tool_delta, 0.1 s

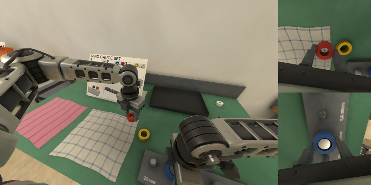R 115 380 94, 0 100 0, -15 0 -99, 54. L -35 347 284, 0 100 0, 84 0 -54, 42. Base. Camera 430, 0 59 81, 100 0 0

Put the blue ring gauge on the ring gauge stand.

R500500514500500500490 L500500500500500500490 B500500500
